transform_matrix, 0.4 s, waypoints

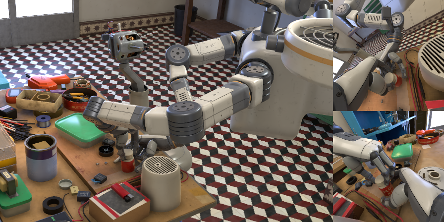R 381 206 43, 42 69 -60, 85 -52 0, 47, tips 15 16 124, 24 78 125, 6 77 125, -10 41 65, -22 39 59. L 390 213 86, -6 -7 -100, 38 92 -8, 27, tips 15 -26 124, 25 -66 126, 6 -68 125, -10 -42 57, -22 -41 52. Camera 151 1304 826, 11 -88 -47, -98 -17 9
right matrix: 0.311 0.854 0.416 0.381 0.508 -0.520 0.687 0.206 0.803 -0.002 -0.595 0.043; gripper: 0.047; thumb: 0.015 0.016 0.124; index: 0.024 0.078 0.125; middle: 0.006 0.077 0.125; ring: -0.010 0.041 0.065; little: -0.022 0.039 0.059
left matrix: -0.922 0.384 -0.057 0.390 0.387 0.920 -0.067 0.213 0.026 -0.083 -0.996 0.086; gripper: 0.027; thumb: 0.015 -0.026 0.124; index: 0.025 -0.066 0.126; middle: 0.006 -0.068 0.125; ring: -0.010 -0.042 0.057; little: -0.022 -0.041 0.052

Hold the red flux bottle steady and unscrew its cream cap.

right matrix: 0.312 0.854 0.416 0.380 0.507 -0.520 0.687 0.206 0.803 -0.003 -0.595 0.042; middle: 0.006 0.078 0.125; ring: -0.010 0.040 0.066; little: -0.021 0.039 0.059
left matrix: -0.923 0.385 -0.008 0.387 0.385 0.923 -0.005 0.209 0.005 -0.007 -1.000 0.083; gripper: 0.012; thumb: 0.019 -0.063 0.108; index: 0.021 -0.045 0.118; middle: 0.005 -0.051 0.117; ring: -0.010 -0.043 0.056; little: -0.021 -0.041 0.052
